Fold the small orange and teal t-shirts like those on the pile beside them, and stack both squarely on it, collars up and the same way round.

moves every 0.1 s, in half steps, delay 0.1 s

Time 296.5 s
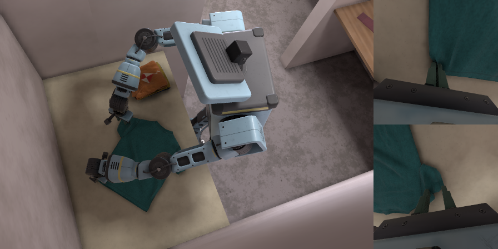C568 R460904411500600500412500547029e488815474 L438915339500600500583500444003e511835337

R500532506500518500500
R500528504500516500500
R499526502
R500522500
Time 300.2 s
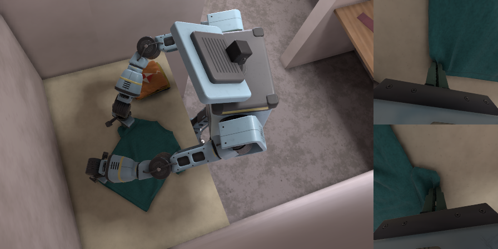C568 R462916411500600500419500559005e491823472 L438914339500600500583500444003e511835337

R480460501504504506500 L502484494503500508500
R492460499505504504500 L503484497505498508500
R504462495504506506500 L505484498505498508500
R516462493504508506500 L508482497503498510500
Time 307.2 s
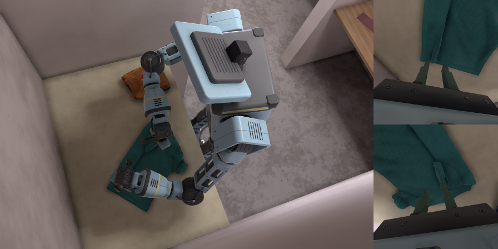C568 R507893379493600505444492583032e496823451 L465893327486599505587514453032e546861315

hold
B496502500
B486507499
B472514498
B460520497
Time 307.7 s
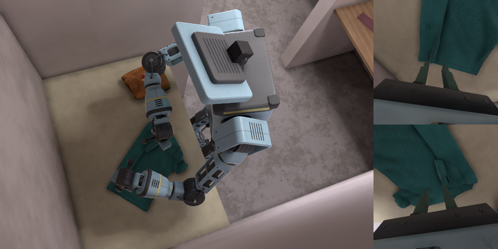C568 R512893377493600504444492583032e502823449 L470893326487599504587514452032e552860313

L508496497 B453523497
B453524497
B458522497
B469516497
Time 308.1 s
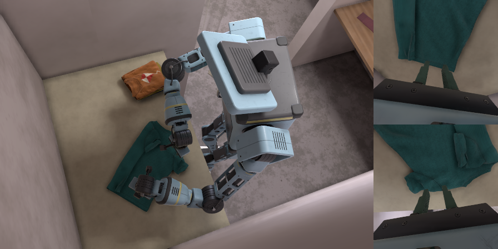C568 R534892370492600505445492583032e524823442 L491892318486599505586514452032e571860305

B482509498
hold
hold
hold
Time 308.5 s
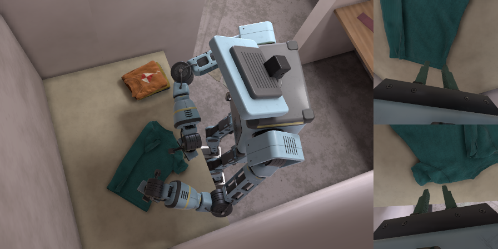C568 R539892368492600505445492583032e529823440 L496892317486599505586514451032e576860303

hold
hold
hold
hold
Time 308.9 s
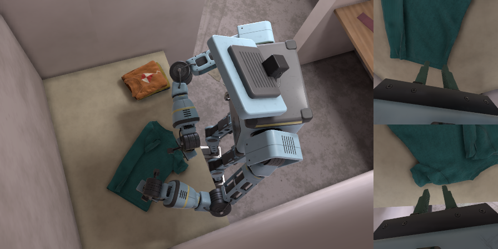C568 R538892368493600505445492583032e528823440 L495893317486599505586514451032e576860304

hold
R499500502 L499500504 B500500501
R498500506500502500500 L495500509500502500500 B500501504
R495500513500504500500 L487500517500504500500 B500502508
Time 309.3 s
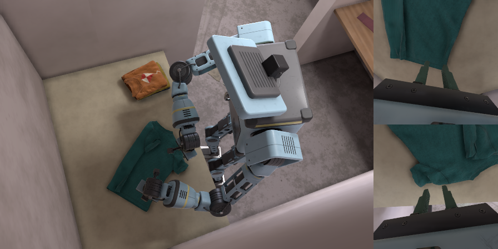C568 R538893368493600505445492583032e528823440 L495893317487599505586514451032e576860304

R491500518500506500500 L482500525500506500500 B500502512
R490500522500506500500 L480500531500506500500 B499503516
R490500526500506500500 L477500536500506500500 B499503519
R489500526500508500500 L478500538500508500500 B500504520
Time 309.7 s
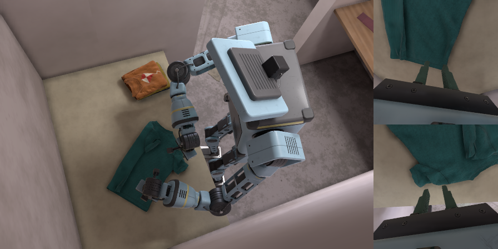C568 R538893368493600504445492583032e525823440 L495893317487599505586514451032e576859305

R489500526500508500500 L475500539500508500500 B500504520
R489500526500508500500 L475500537500506500500 B500504518
R492500523500506500500 L479500530500506500500 B499503515
R494500517500504500500 L486500524 B499502512
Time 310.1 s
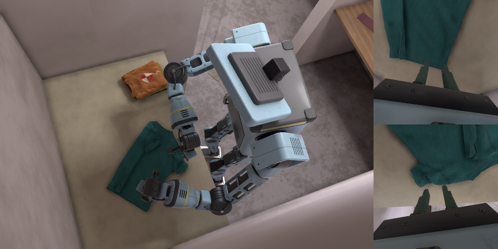C568 R538893368492600504445492583032e522823439 L495893317487599505586514451032e576858305

R496500512 L490500515500504500500 B500501509
R497500505 L494500508
hold
hold
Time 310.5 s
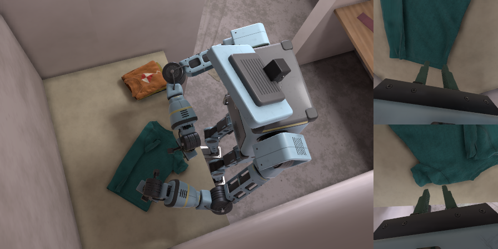C568 R538893368492600504445492583032e521823439 L495893317487599505586514451032e577858306

hold
hold
R500500500 L500500500
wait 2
R502516483499498497500 L500514487499500497500
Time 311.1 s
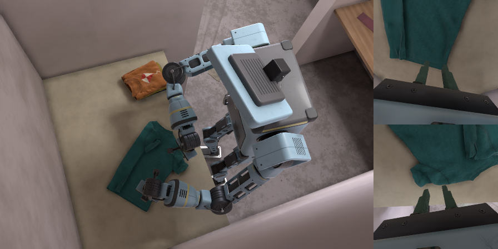C568 R538893368492600504445492583032e521823439 L495893317487599505586514451032e577858306

R504530466497494496497 L502530474498500495500
R507534461497492496500 L502536470497500492500
R505532464497492496500 L501532471497500494497
R503532468497492496500 L501530476497500494500
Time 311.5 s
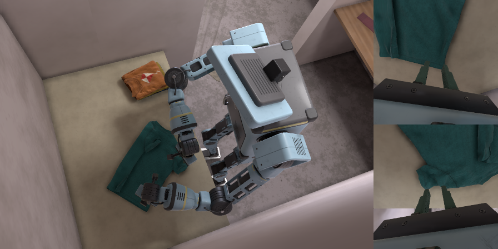C568 R539899361496600503441495580029e524827433 L495900311492600503587509451029e576857305

R503530472497494496500 L502530479497500494500
R503530477497494496500 L500528482498500495500
R503528481497492496500 L501528485499500493500
R502526488497492496500 L503526490497500492500
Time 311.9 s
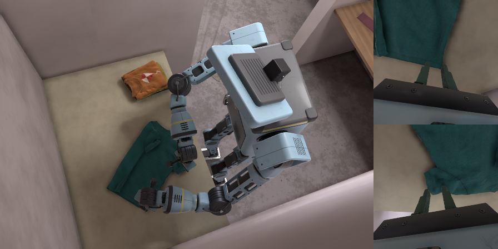C568 R539906355499600501436498577029e528831428 L495906307497600502587503451029e574856305

R502526492497494496500 L503526495497500494500
R501526498 L502526496
R501524498 L499524497
R498520499 L500522500
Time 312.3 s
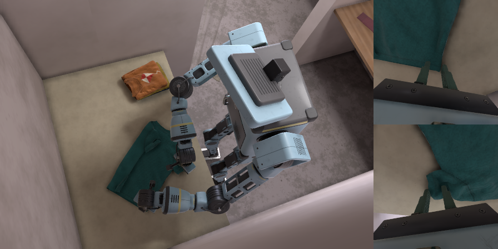C568 R540911354500600500434500575029e530833428 L496911306500600500587500451029e573855306

R500518500 L500520500
R500512500500500500497 L500512500
L500504500
hold
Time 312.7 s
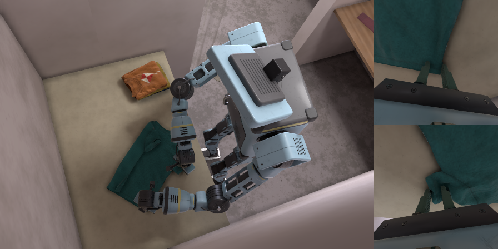C568 R540914354500600500434500575026e531835427 L496914306500600500587500451029e573856307

hold
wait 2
R499490502 L497494501
R498482504499498502500 L496488503
R495486506 L493490505
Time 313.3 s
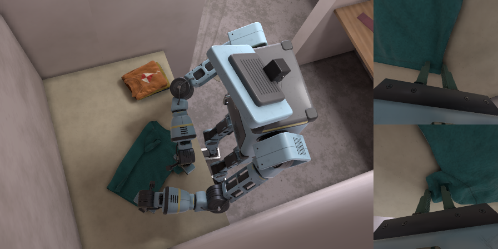C568 R540912355500600500434500575026e530834428 L495913306500600500587500451029e573855307

R494500508 L493500505
R495512504 L495508502
R499518502 L497512501
R500512500 L500508500
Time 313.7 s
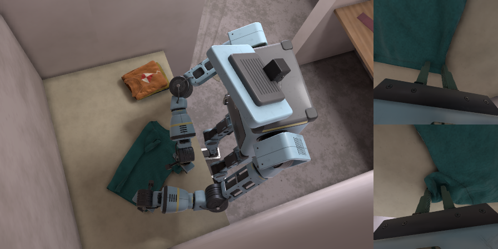C568 R538913356500600500433500575026e530834429 L494914307500600500587500451029e572855308

R500504500
hold
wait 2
R500502500 L500502500
R500506500 L500506500
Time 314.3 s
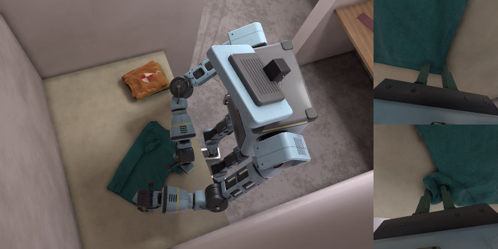C568 R539914356500600500433500575026e530835429 L494915307500600500587500451029e572855308

R500506500 L500508500
R500506500 L500506500500502500497
R500506500 L500506500500502500509
R500506500
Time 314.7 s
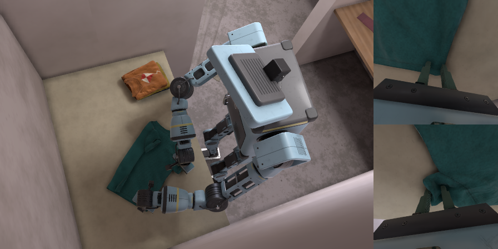C568 R539916356499600500433500575026e531836428 L494916307500600500587500450027e571855308

R498506499
R498508499500500500495 L500508500501500498493
R497506501 L499508502
R496506503500500500494 L497508501500500500493
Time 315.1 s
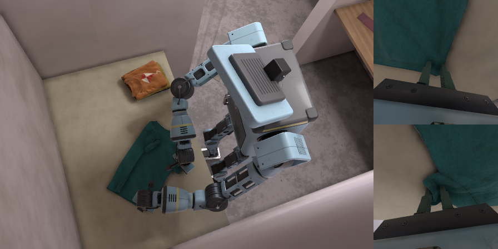C568 R539916356499600500433500575022e531836428 L494916307500600500587500450021e571855308

R495506504 L496506503
R495506504500500500494 L496506503498500499495
R495504504 L495506502
R495504504500500500497 L495506502501500498497
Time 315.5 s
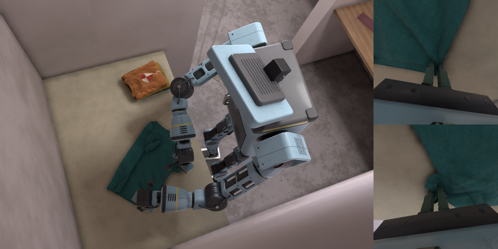C568 R538916356499600500433499575010e531836429 L493916307500600500587500450010e570854309

R495506504 L495506502
R495506504500500500495 L496506503500500500495
R495504506 L495506504
L495506504
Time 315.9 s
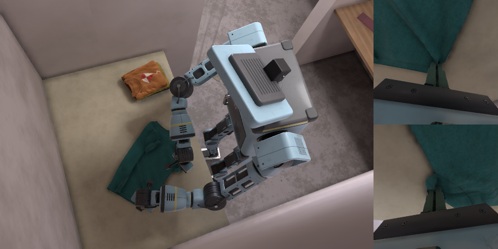C568 R538916357499600500433500575003e530836430 L492916308500600500587500450003e569854310

R495506504
hold
hold
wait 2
R496490503499500497500 L499498502
